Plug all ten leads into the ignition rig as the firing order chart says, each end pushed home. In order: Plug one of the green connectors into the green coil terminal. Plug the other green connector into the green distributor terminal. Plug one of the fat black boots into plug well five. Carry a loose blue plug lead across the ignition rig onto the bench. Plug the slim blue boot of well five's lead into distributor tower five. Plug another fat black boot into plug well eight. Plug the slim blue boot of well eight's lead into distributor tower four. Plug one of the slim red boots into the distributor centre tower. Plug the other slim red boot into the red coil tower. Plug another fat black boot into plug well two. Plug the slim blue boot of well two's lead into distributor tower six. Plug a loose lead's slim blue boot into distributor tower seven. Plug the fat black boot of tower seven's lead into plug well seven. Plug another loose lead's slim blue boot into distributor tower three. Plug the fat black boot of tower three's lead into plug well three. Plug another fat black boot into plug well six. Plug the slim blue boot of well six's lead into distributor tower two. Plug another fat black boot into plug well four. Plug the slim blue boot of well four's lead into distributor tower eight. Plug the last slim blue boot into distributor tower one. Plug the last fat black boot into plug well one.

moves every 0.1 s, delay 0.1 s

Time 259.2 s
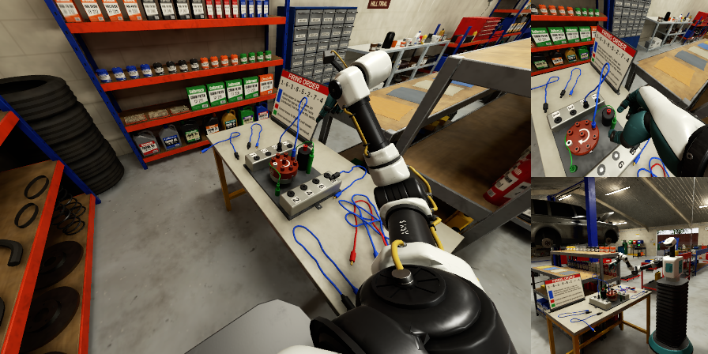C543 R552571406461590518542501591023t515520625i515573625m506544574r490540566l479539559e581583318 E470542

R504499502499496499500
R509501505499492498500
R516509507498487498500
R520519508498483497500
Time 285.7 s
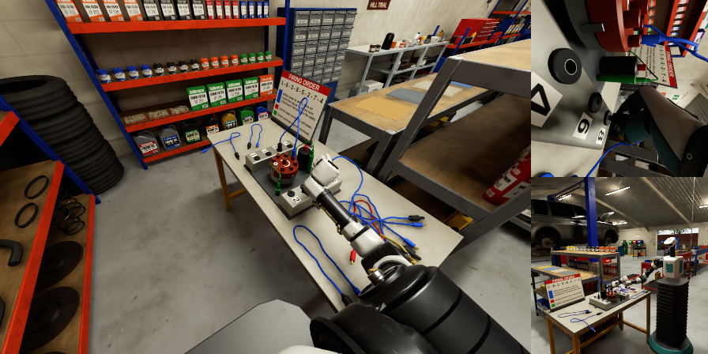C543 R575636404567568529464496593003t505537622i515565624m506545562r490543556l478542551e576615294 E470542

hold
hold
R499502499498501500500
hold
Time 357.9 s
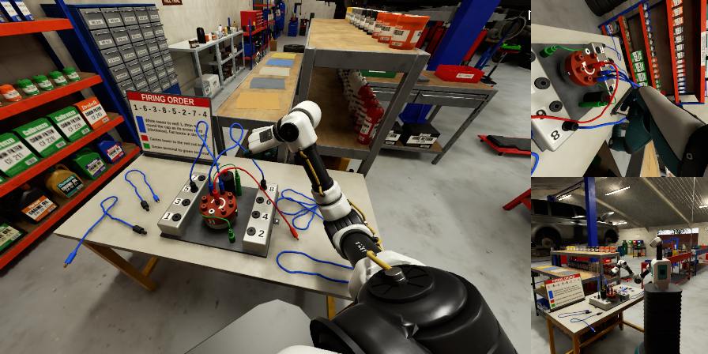C543 R498596379493587550401499488018t517524606i517570608m506543574r490541566l479539560e556608313 E470542

hold
hold
R500499500
R507497497497498499500
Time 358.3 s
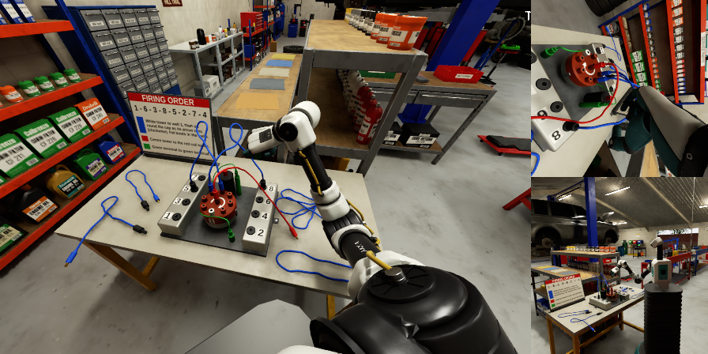C543 R498596379493587550401499488018t517524606i517570608m506543574r490541566l479539560e555608314 E470542

R517495494494495497500
R529499489490491495500
R537506485487489495500
R542508482484488495500
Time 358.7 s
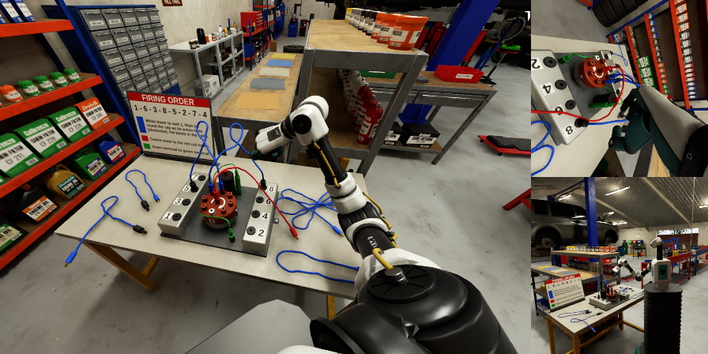C543 R508597375493592538403503477018t517524606i517570608m506543574r490541566l479539560e570600315 E470542

R544508481483488495500
R545511481484488495500
R545517480485488496500
R544525480486489496500
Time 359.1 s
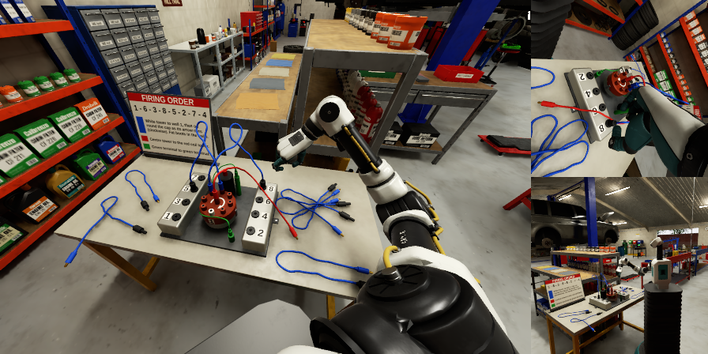C543 R526603367495599516408501461018t517524606i517570608m506543574r490541566l479539560e588586311 E470542

R539532479487490496500
R526539477490492497500
R512544474492493497500
R496546472494494496500
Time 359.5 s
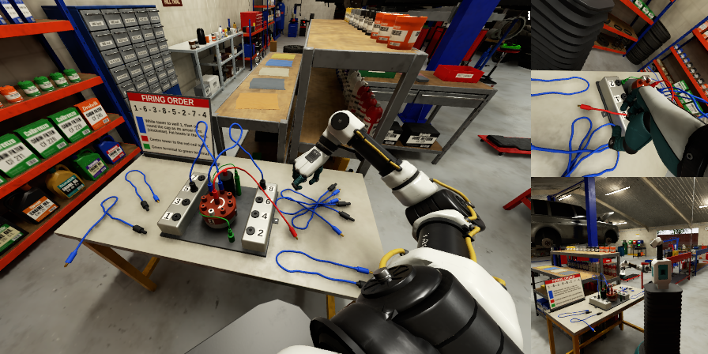C543 R538619357498600500414498450018t517524606i517570608m506543574r490541566l479539560e596582304 E470542

R483545473496496496500
R475545475
R474544478500499499500
R481537484
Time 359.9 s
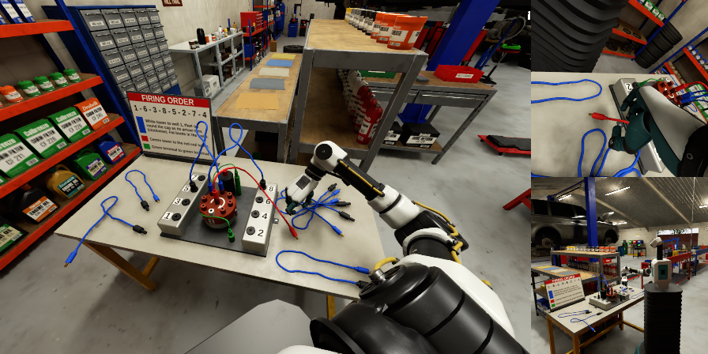C543 R530638347502600496416499446018t517524606i517570608m506543574r490541566l479539560e590599299 E470542

R489527491
R496514496
hold
hold
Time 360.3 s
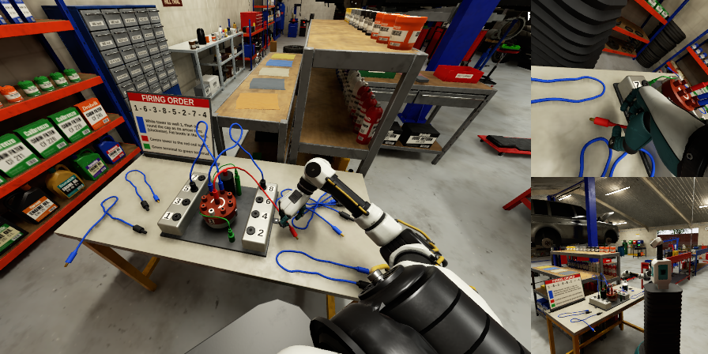C543 R527646345502600497416500446018t517524606i517570608m506543574r490541566l479539560e586605296 E470542

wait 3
R499499500
hold
hold
R499499500
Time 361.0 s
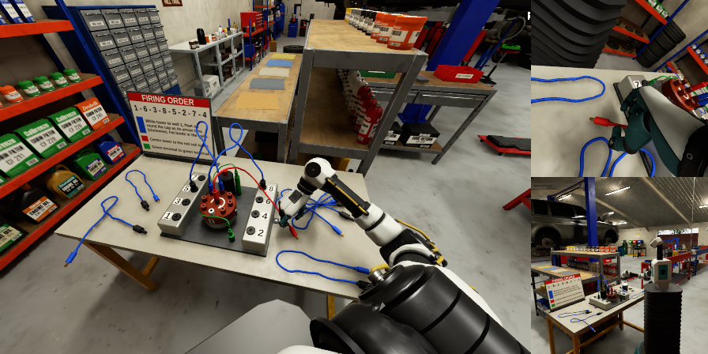C543 R527646345501600497416500446018t517524606i517570608m506543574r490541566l479539560e586606296 E470542

hold
hold
R502506495504496502500
R504515492508492504500
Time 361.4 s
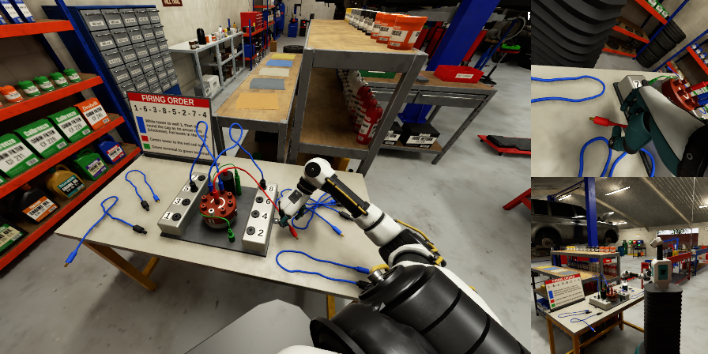C543 R527647345501600499417500445018t517524606i517570608m506543574r490541566l479539560e587605295 E470542

R505524492508492505500
R503527495505495504500
R500524498
R499517499501499500500
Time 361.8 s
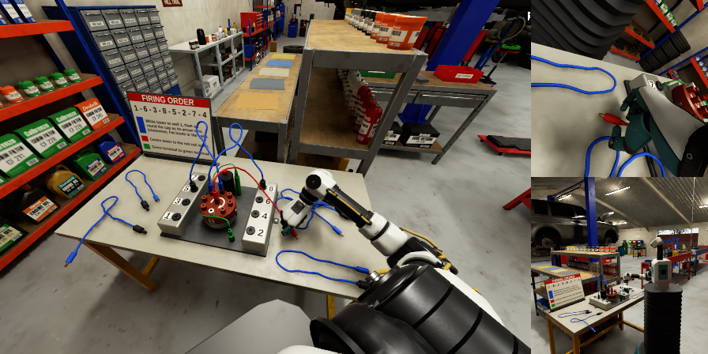C543 R528657343495600506421500438018t517524606i517570608m506543574r490541566l479539560e587608290 E470542

R498508500
R499502499
hold
Rt500505500i500495500
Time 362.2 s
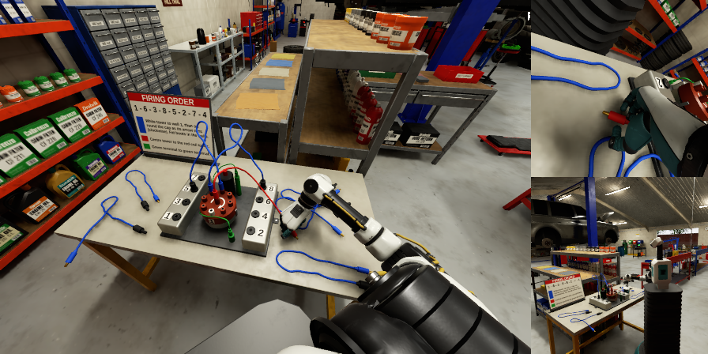C543 R528660343496600507422501438018t517524606i517570608m506543574r490541566l479539560e586610289 E470542

hold
Ri500495500
Rt501502500i501495500
Ri501495500
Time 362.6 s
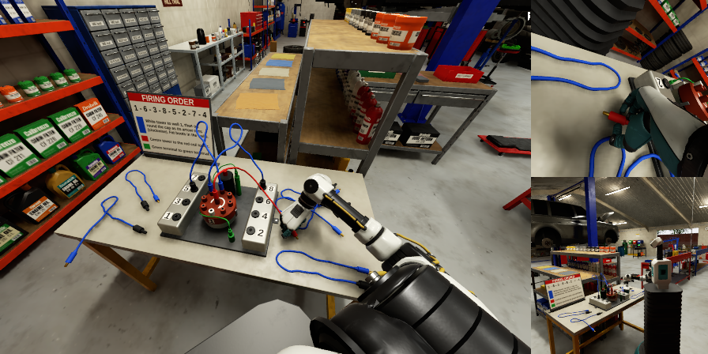C543 R528660343496600507422501438010t517528606i518565608m506543574r490541566l479539560e586610289 E470542

Rt501502500i501495500
Rt500503500i500495500
Rt500504500i500495500
Rt500499500i500499500
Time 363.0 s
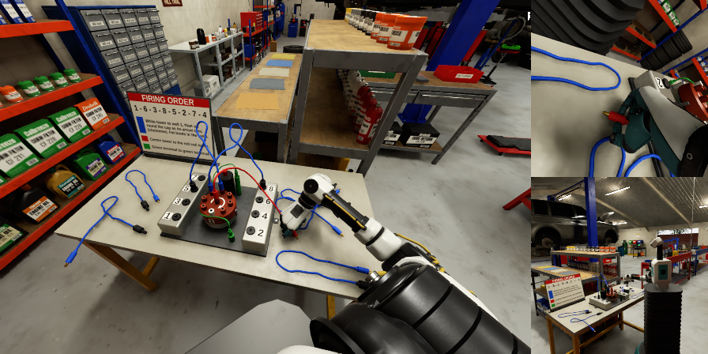C543 R528660343496600507422501438005t518531607i518559608m506543574r490541566l479539560e586610289 E470542

R499499500t501508496i502492495m500500499r500500498l500500499
Rt502517491i504484489m500500497r500500497l500500497
Rt503525485i505478484l501500497
Rm500500497r500500497
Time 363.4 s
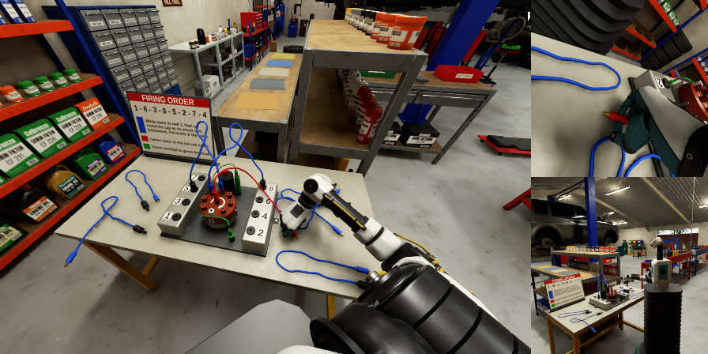C543 R528660343496600507422501438003t518533606i518558607m506543572r490541564l479539557e586610289 E470542

Ri505477485m500500497r500500497l501501497
Ri505477484m500500497
Rm500500497r500500497
Rt502523485m500500497r500500497l500500498
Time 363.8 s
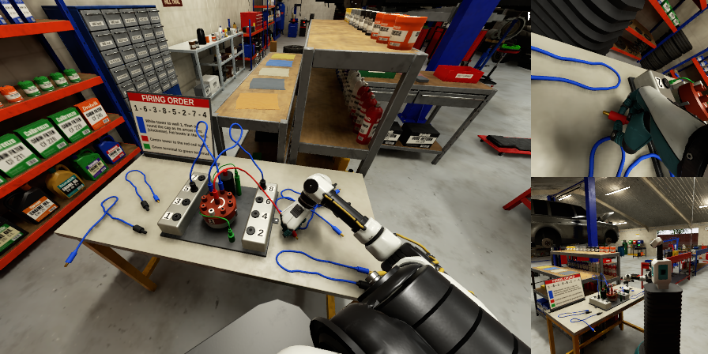C543 R528660343496600507422501438002t518533606i518559608m506544568r491541561l479540555e586610289 E470542

hold
Rm500500497r499501497l500500498
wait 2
Rm500501498r500501499l500501499
hold
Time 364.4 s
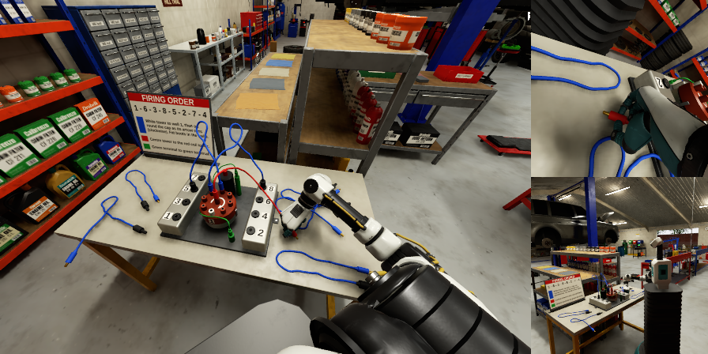C543 R528660343496600507422501438003t518534606i518559608m506545563r490542557l478541551e586610289 E470542

hold
Rt503523485r500501499l500501499
hold
Rt501512493i502487492
Rt499500500i500499500r500499501l500499501
Rt500498500i500502500
Rt500495501i500504500
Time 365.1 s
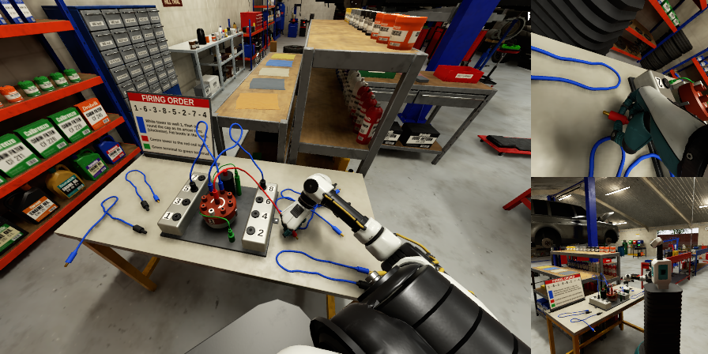C543 R528660343496600507422501438004t518533607i518560609m506545563r490542557l478541551e586610289 E470542

Rt500492499i500508499m500499503r500499502l501500502
Rt499492500i499508499m500499506r500500504l501499504
Rt499497499i499505499m500500507r500499503l500499503
Rt500501500i500501500m500500506l501498503
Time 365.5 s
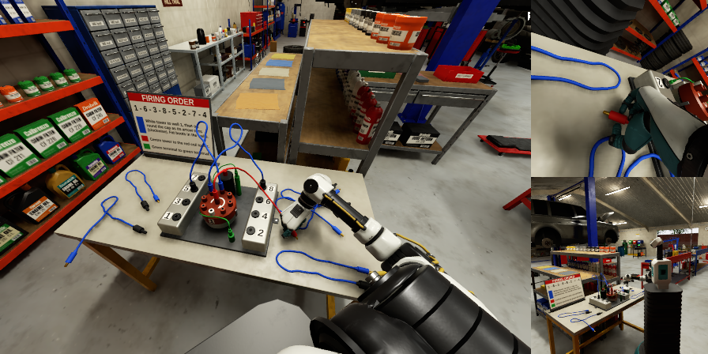C543 R528660343496600507422501438016t517525606i517568608m506543567r490541560l479540554e586610289 E470542

Ri500499500m500500506r500500504l501499503
hold
R499500500t500501500l500500502
R499501500r500500502l500500502
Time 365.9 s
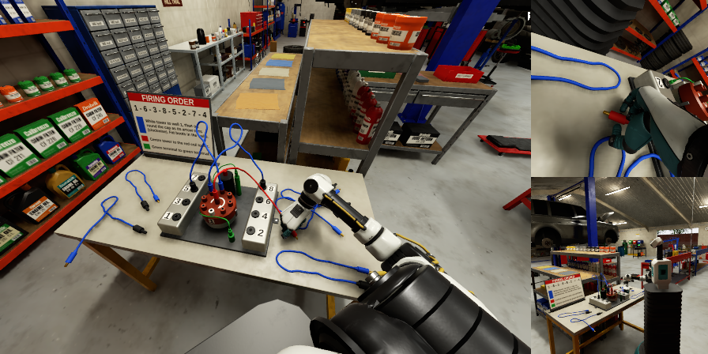C543 R528660343496600507422501438014t518526606i517567608m506543573r490541564l479539558e586610289 E470542

R499501500t500504500i501495500r500499502
R499500500t500504500
Rt500504500i500495500
Ri500495500
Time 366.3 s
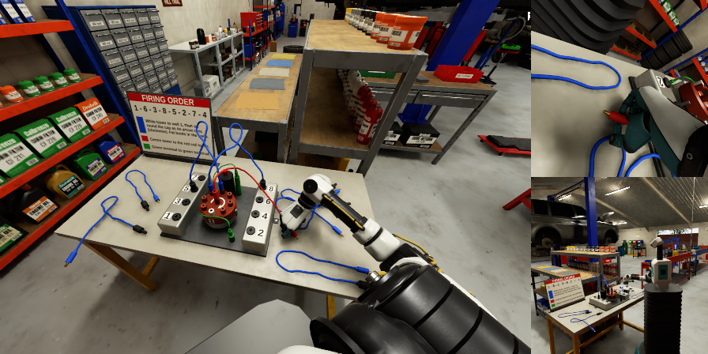C543 R528660344496600507422501438008t518530606i518563608m506543574r490540566l479539559e585611289 E470542

Rt499497500i500495500
Rt500497500i501495500
Rt501503498i501496498
Rt502515494i503489493m500500498r500501498l500501498
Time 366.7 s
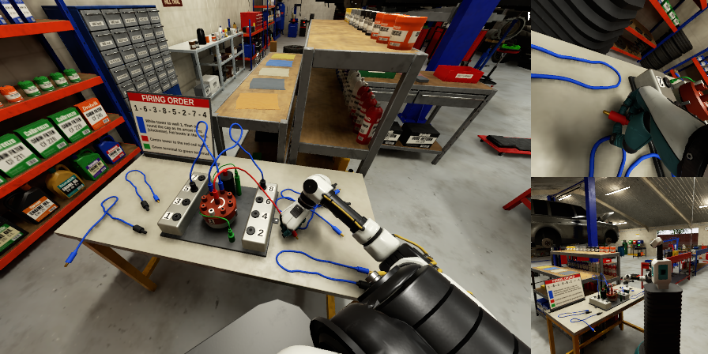C543 R528660344496600507422501438008t517528607i518558608m507544574r490540566l479539559e585611289 E470542

Rt503523488i504482487m500500497r500500497l501500497
Rt502523487i504480485m500500497l501500497
Rt503524487i503478485m500500497r500500497l501500497
Rm500500497r500500497
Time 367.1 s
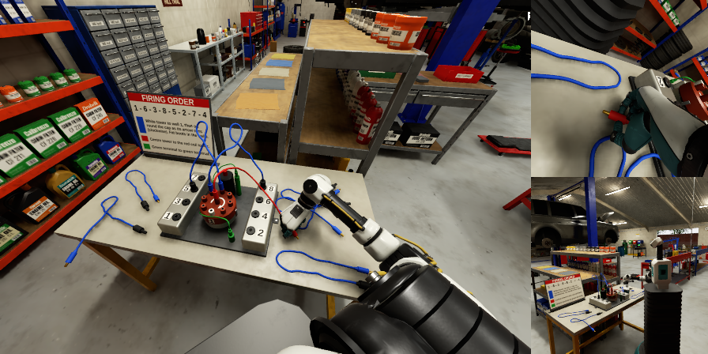C543 R528660344496600507422501438003t518533605i519558607m507544571r491540563l479539556e585611289 E470542

Rm500500497l500500498
Rt503522487i505478484m500500497r500500497l500500498
hold
Rm500500497r499501497l500501498
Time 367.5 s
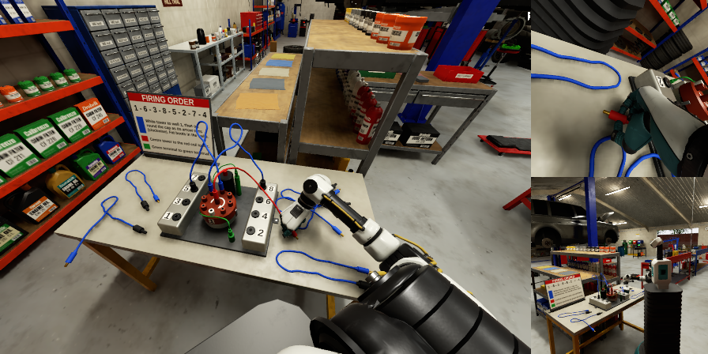C543 R528660344496600507422501438002t518534606i518558608m507544567r491540560l479539554e585611289 E470542

hold
hold
Rm500501498r500501499l500501499
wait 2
Ri505477483r500501499l500501499
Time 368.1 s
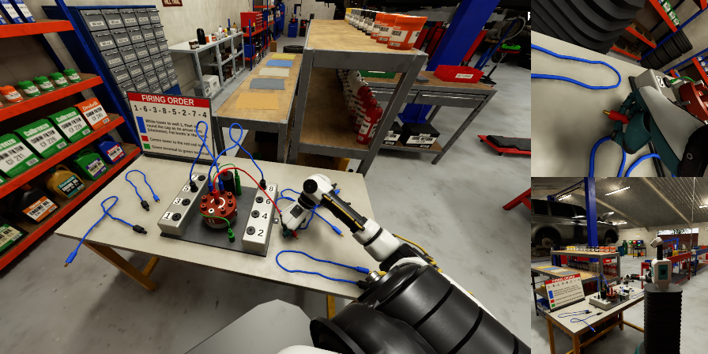C543 R528660344496600507422501438003t518534606i518558608m507545563r490541557l478541551e585611289 E470542

R499498500
R501488502500500501500
R504476505501499502500
R513465513503496505500
R521459520504493509500
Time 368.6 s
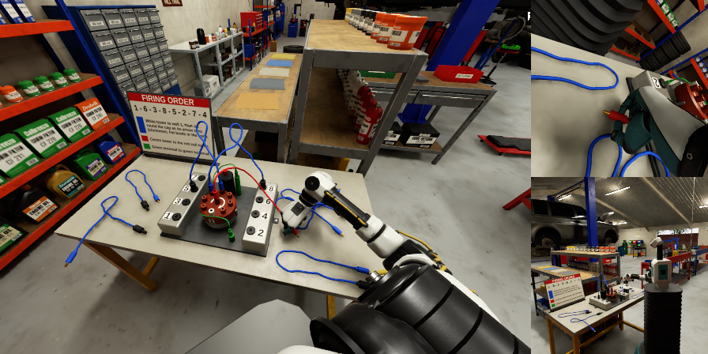C543 R529654345494600508422500437002t518534606i519558608m507545563r490542556l478542551e591603293 E470542

R524458528506492511500
R521458533507493513500
R513457534508494514500
R507455533509495513500
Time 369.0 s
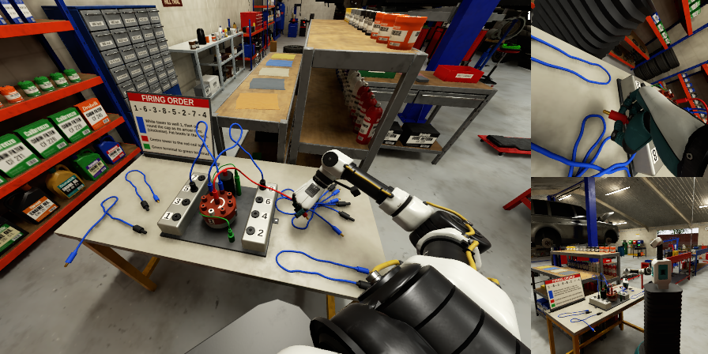C543 R538638357477596515430494429002t518534606i519558608m507545563r490542556l478542551e598585300 E470542

R501453529509495513500
R498451527509495513500
R494451525510495513500
R492451525512496514500
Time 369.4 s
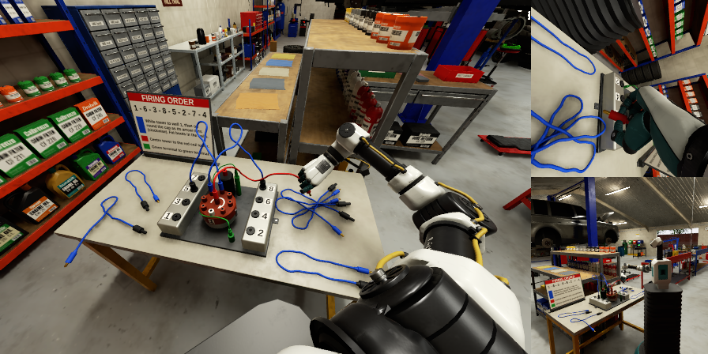C543 R538618370458588525436491423002t518534606i519558608m507545563r490542556l478542551e596580305 E470542

R491455524512497514500
R491458523513498515500
R490462520513498515500
R491465517514499515500
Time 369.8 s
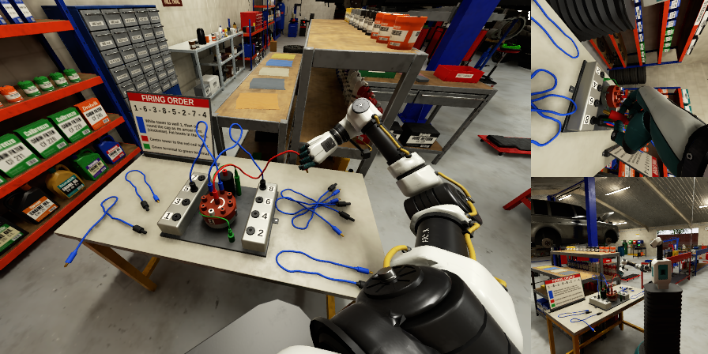C543 R534600380441572537442493419002t518534606i519558608m507545563r490542556l478542551e594578310 E470542

R490467514514499515500
R490468512514500515500
R486468514514500515500
R481471518513500513500
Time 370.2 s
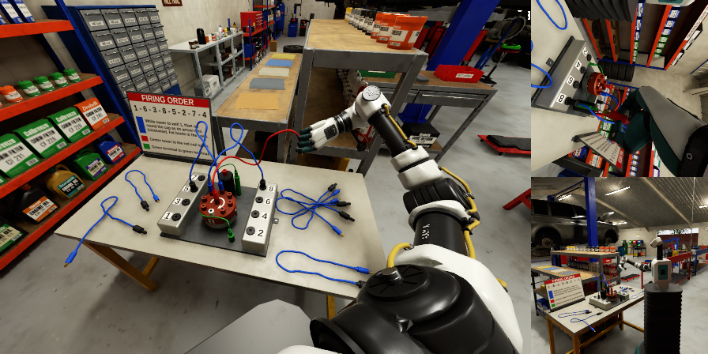C543 R530586387428550548443498418002t518534606i519558608m507545563r490542556l478542551e593576311 E470542

R471485524509499510500
R462502528504498506500
R456519525502496503500
R455528519502494502500
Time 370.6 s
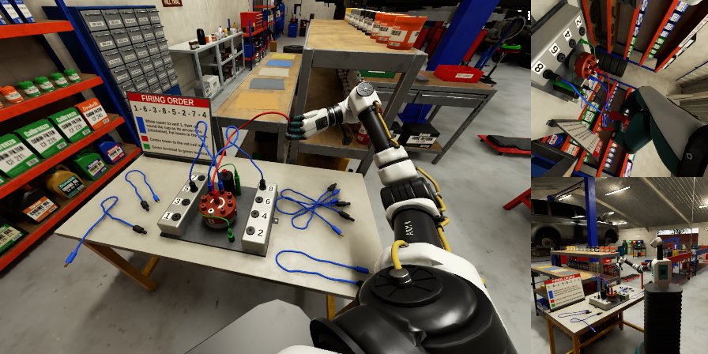C543 R518582398422536551446500416002t518534606i519558608m507545563r490542556l478542551e575585321 E470542

R456533513502493503500
R456533511501493503500
R454529506501495502500
R450522500501497500500
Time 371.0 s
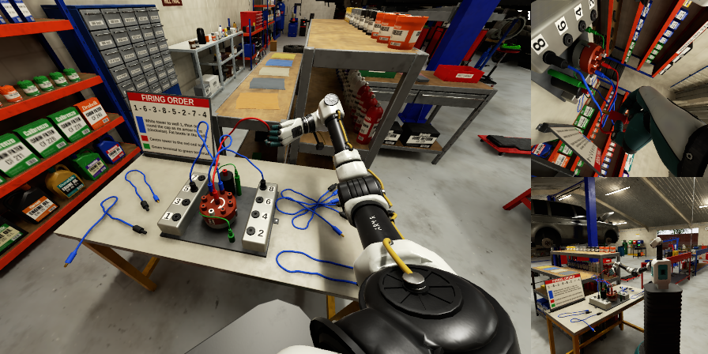C543 R500596404415531543454499411002t518534606i519558608m507545563r490542556l478542551e554588328 E470542

R453506489500498496500
R457491479498498493500
R456492480498498495500
R451506487498497500500
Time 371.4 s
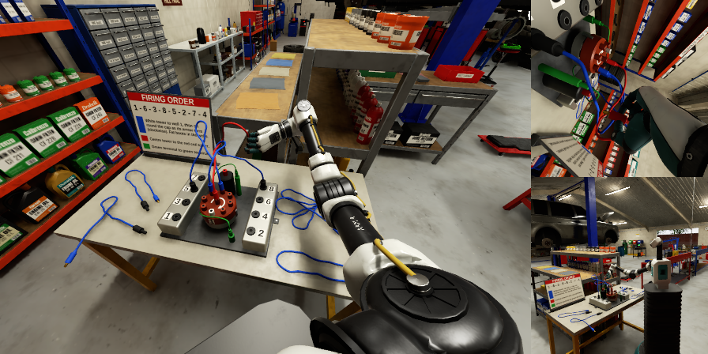C543 R482598399416536540457501409002t518534606i519558608m507545563r490542556l478542551e544593327 E470542

R451522493499497503500
R458531494500498504500
R470529492500499503500
R481521490500499501500
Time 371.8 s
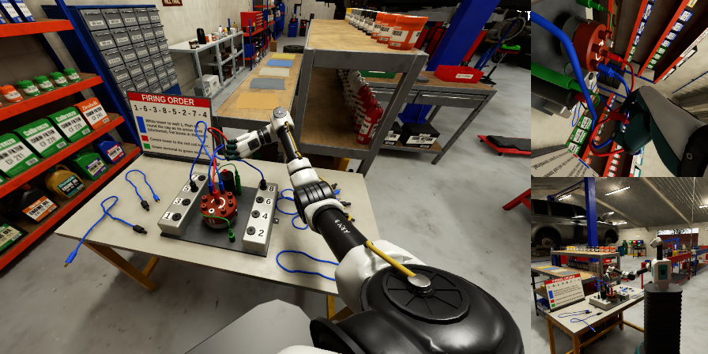C543 R463608397413533536461498408002t518534606i519558608m507545563r490542556l478542551e531595326 E470542

R491510492500499499500
hold
R499498498
hold
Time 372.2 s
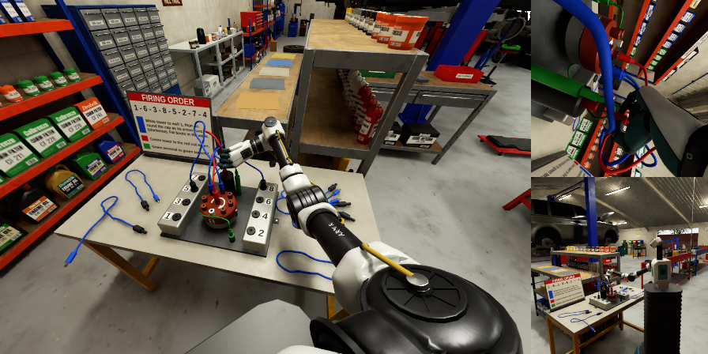C543 R460612395413534535462498408002t518534606i519558608m507545563r490542556l478542551e530596325 E470542

hold
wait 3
R500498497
hold
R500498498
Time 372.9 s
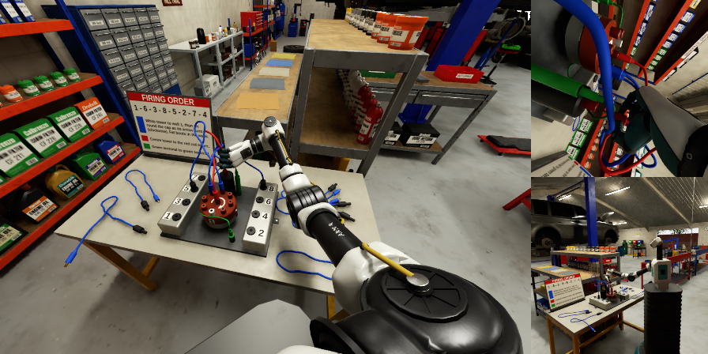C543 R460612395413534535462498408002t518534606i519558608m507545563r490542556l478542551e530597325 E470542

hold
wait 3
R499500498
R498502498
R498506498
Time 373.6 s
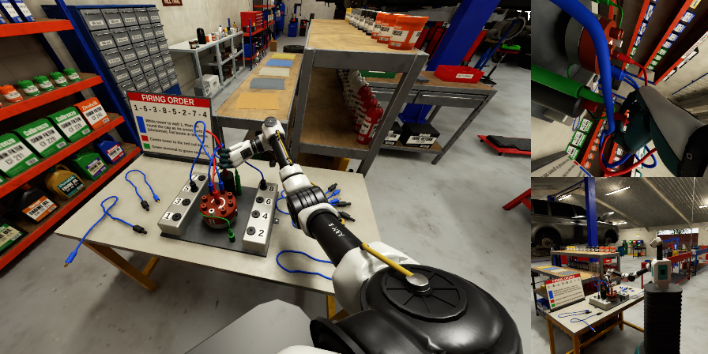C543 R460613395413534535462498408002t518534606i519558608m507545563r490542556l478542551e529597325 E470542

R499507498
R500506498t503524485r500501499
R500504498
R499502498
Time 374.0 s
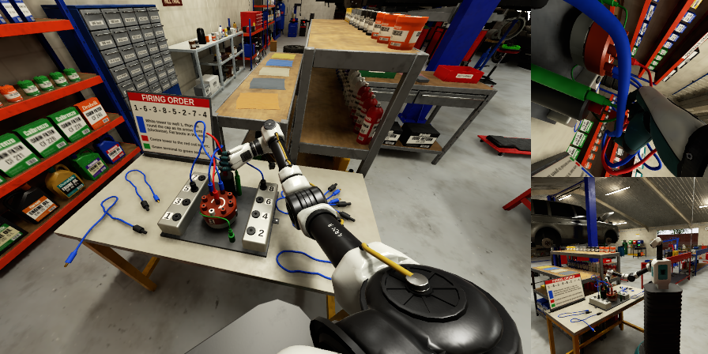C543 R459616395413534535462498408002t517534606i519558608m507545563r490543556l478542551e529597325 E470542

R499502498
R500502499499500500500
hold
hold
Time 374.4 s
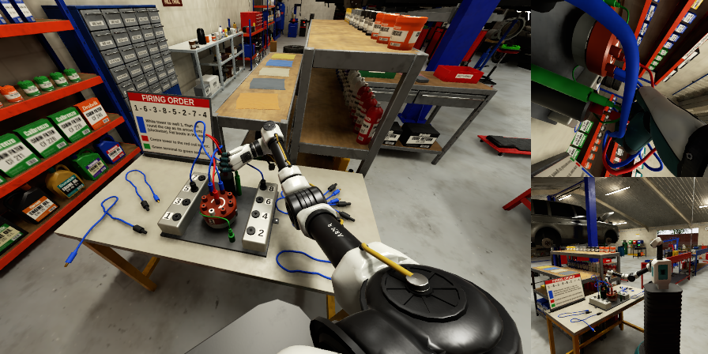C543 R459616395413534535462497408002t516534605i519558608m507545563r490543556l478542551e529597326 E470542

hold
hold
hold
hold
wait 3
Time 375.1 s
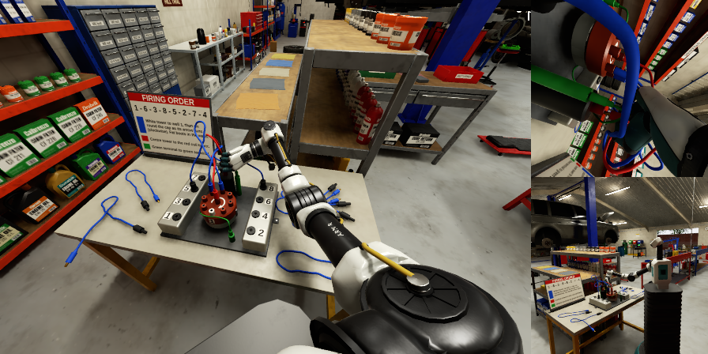C543 R459616395413534535462497408002t516534605i519559608m507545563r490543556l478542551e529596326 E470542

hold
hold
hold
hold
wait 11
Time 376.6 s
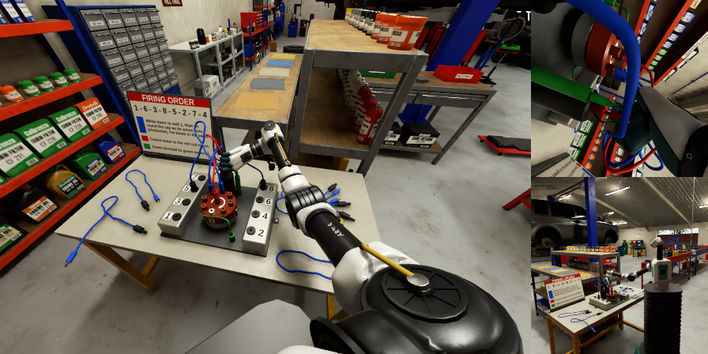C543 R459616395413534535462497408002t516534605i519559608m507545563r490543556l478542551e529596326 E470542

hold
hold
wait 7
R499501499499501496500
R499502499498501492500
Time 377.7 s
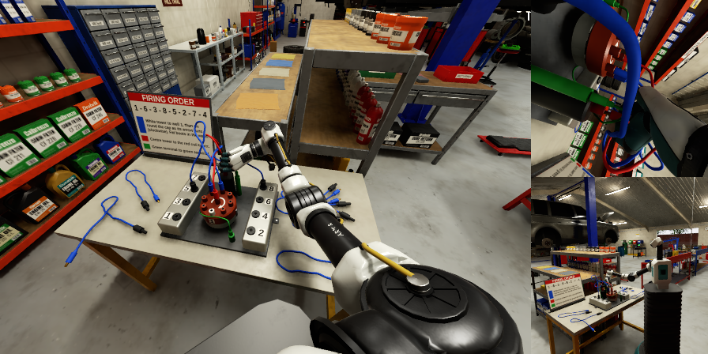C543 R459617395413534535462497408002t516534605i519559608m507545563r490543556l478542551e528597325 E470542

R499502499496502491500
R500502499496502491500
R500502499497502494500
R500502499499502497500
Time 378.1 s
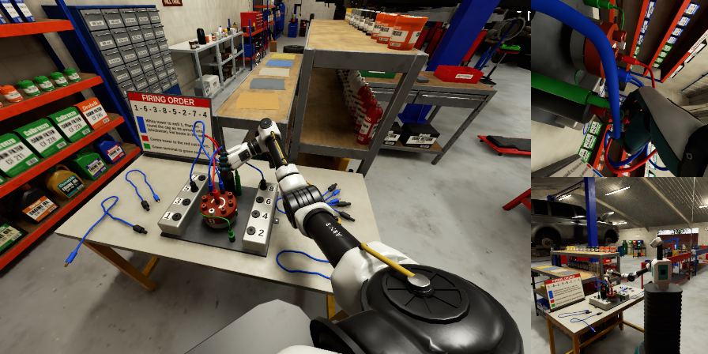C543 R459618395418546535459497409002t516534605i519559608m507545563r490543556l478542551e527596326 E470542

R501502499
hold
hold
R501503499
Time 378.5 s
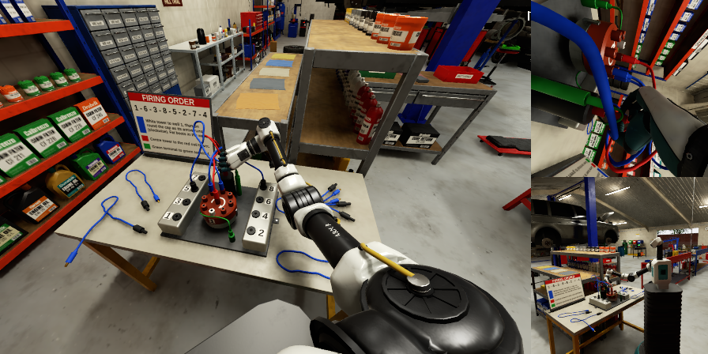C543 R459618395419547536458497409002t516534605i519559608m507545563r490543556l478542551e527597325 E470542

R501504499499501500500
R502506500498503501500
R502508500497505501500
R503511500497507501500
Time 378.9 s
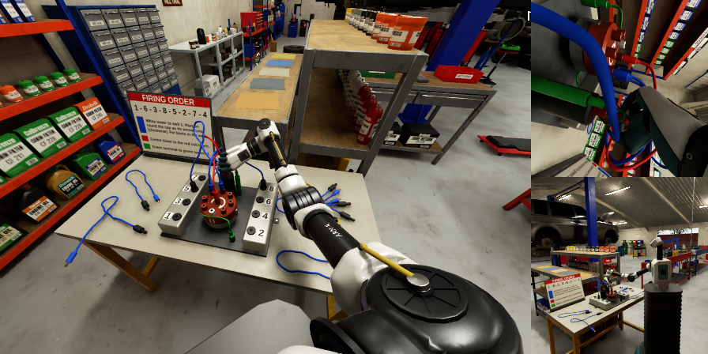C543 R459619396419546537456495410002t516535605i518559608m507545563r490543556l478542551e528598325 E470542

R502513500498509500500
R502515500499510500500
R502515499499511499500
R502513499499512499500
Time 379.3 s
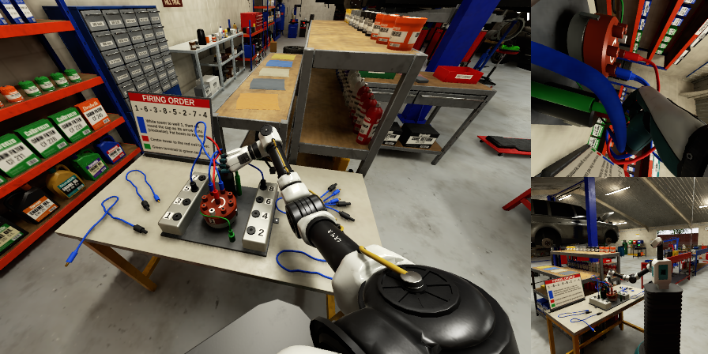C543 R460620397424546546446492416002t515535605i518559608m507545563r490543556l478542551e531605321 E470542

R501512500499511499500
R501508500500507499500
R500504500501503498500
R499500500502501497500
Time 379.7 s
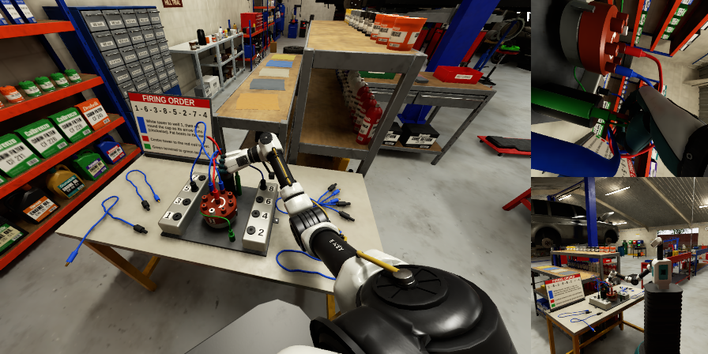C543 R460620397430546554436493424002t514535605i518559607m507545563r490543556l478542551e532609317 E470542

R499497499503501496500
R499496499
hold
hold
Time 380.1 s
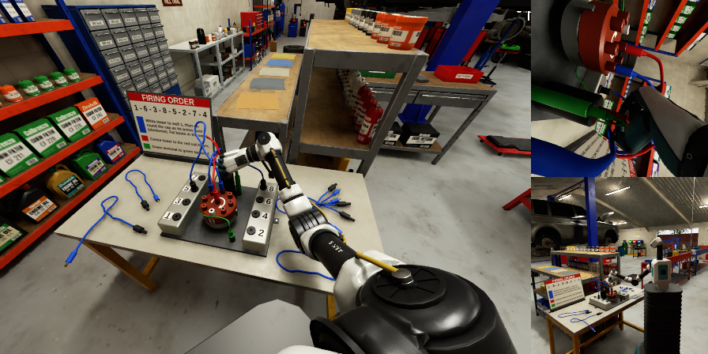C543 R460620396432547556435497424002t516534606i519559607m507545563r490543555l478542551e532610315 E470542

R500496499500500500500
R500495499t505523486i505476484
R500497500t503516492i503483490m500499502r500499502l500499501
R500498499t502504499i501498497m500499506r500499504l501499503
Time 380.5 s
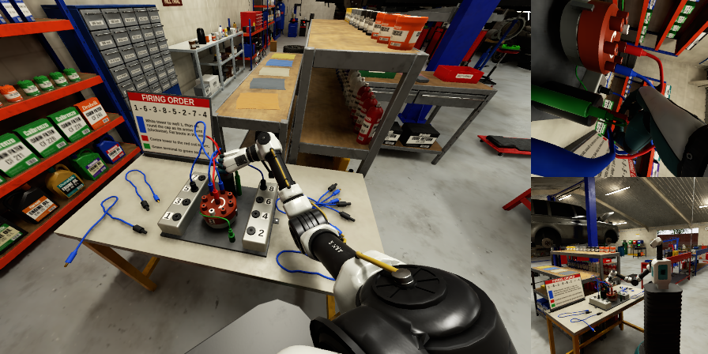C543 R460620396432547556435496424002t517534606i519559608m507545563r490543556l478542551e532610315 E470542

R500499499500500500500t500493501i498508499m500499510r500498508l501498507
Rt500491501i498510499m500500509r500499505l500499505
Rt500490502i498510500l500499503
R500498497t500492500i499505501r499500503l500500502
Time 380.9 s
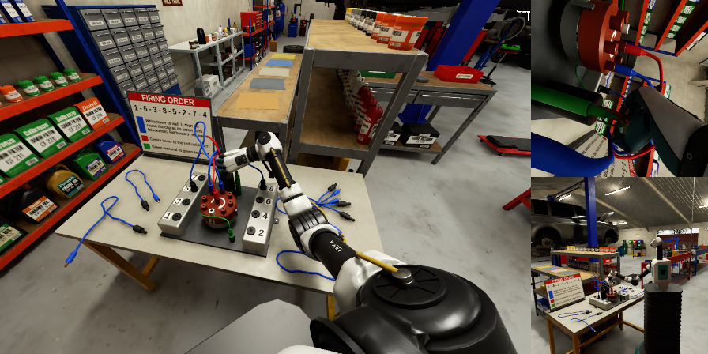C543 R460620396432547556435496424012t517528607i517567607m507543572r490541562l478540557e532610316 E470542

R504494493i500500501m499500503
R511487489r500500502l500500502
R519480484r500500502
R524473481t501500499
